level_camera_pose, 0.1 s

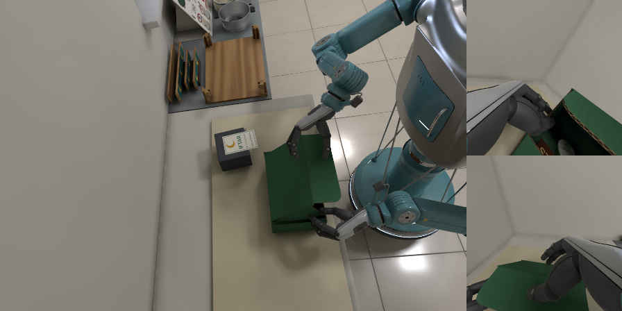R 90 772 436, -2 71 -70, -100 2 5, 61, tips 15 9 125, 22 85 125, 4 85 125. L 89 876 295, -84 27 47, 49 0 87, 3, tips 16 -36 124, 22 -54 126, 4 -53 124. Base. Camera 1001, -14 85 50, 99 16 0
R522693359498571430400502505061t500500500i500500500m500500500 L522719324416527547549500587003t500500500i500500500m500500500 B500500500

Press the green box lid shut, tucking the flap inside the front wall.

R522694359498571429400503505061m500499500 L522719324417528548550500587000t501494498i498508497m500501500
